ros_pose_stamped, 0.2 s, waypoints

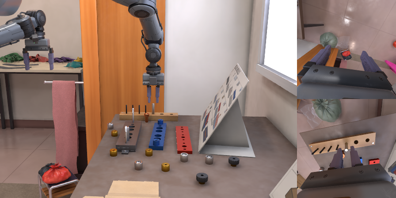R 452 -580 94, 0 0 -100, -11 -99 0, 26. L 457 -76 249, 0 0 -100, 0 100 0, 94. Base. Camera -973 -479 466, 97 -5 -25, -5 -100 0
right_pose: {position: {x: 0.4518, y: -0.5801, z: 0.0944}, orientation: {x: 0.998, y: -0.057, z: 0.001, w: 0.000}}
right_gripper: {position: 0.0260}
left_pose: {position: {x: 0.4571, y: -0.0758, z: 0.2489}, orientation: {x: 0.000, y: 1.000, z: 0.000, w: 0.000}}
left_gripper: {position: 0.0940}
base: {forward: 0.0000, left: 0.0000, turn_left: 0.000}

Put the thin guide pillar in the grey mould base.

right_pose: {position: {x: 0.4526, y: -0.5796, z: 0.0784}, orientation: {x: 0.998, y: -0.056, z: 0.002, w: 0.000}}
left_pose: {position: {x: 0.4568, y: -0.0756, z: 0.2490}, orientation: {x: 0.000, y: 1.000, z: 0.000, w: 0.000}}
base: {forward: -0.0001, left: 0.0000, turn_left: 0.000}
